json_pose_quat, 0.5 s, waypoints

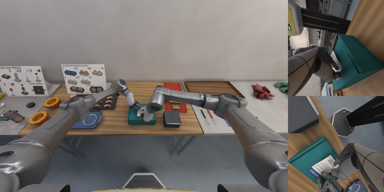R 538 4 1033, 70 42 -58, -64 1 -77, 3, tips 16 36 134, 17 64 135, 7 47 80, -11 43 72. L 617 36 998, 14 -67 -73, 99 17 3, 0, tips 16 -38 135, 17 -62 136, 7 -47 80, -11 -44 72. Base. Head 0 46. Camera 134 0 1624, 70 0 -72, 0 -100 0
{"right": {"position": [0.538, 0.004, 1.033], "rotation": [0.430, -0.686, 0.566, -0.155], "gripper": 0.003, "thumb": [0.016, 0.036, 0.134], "index": [0.017, 0.064, 0.135], "middle": [0.007, 0.047, 0.080], "ring": [-0.011, 0.043, 0.072]}, "left": {"position": [0.617, 0.036, 0.998], "rotation": [0.289, 0.605, 0.707, -0.226], "gripper": 0.000, "thumb": [0.016, -0.038, 0.135], "index": [0.017, -0.062, 0.136], "middle": [0.007, -0.047, 0.080], "ring": [-0.011, -0.044, 0.072]}, "base": [0.000, 0.000, 0.000], "head": [-0.002, 0.799]}

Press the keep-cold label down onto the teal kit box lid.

{"right": {"position": [0.632, -0.007, 1.018], "rotation": [0.394, -0.694, 0.593, -0.108], "gripper": 0.004, "index": [0.017, 0.064, 0.136], "middle": [0.006, 0.047, 0.080]}, "left": {"position": [0.618, 0.036, 0.989], "rotation": [0.283, 0.605, 0.709, -0.224], "gripper": 0.002, "thumb": [0.015, -0.036, 0.135], "index": [0.017, -0.062, 0.135], "middle": [0.007, -0.046, 0.079], "ring": [-0.011, -0.044, 0.071]}, "base": [-0.001, 0.001, 0.000], "head": [-0.003, 0.798]}
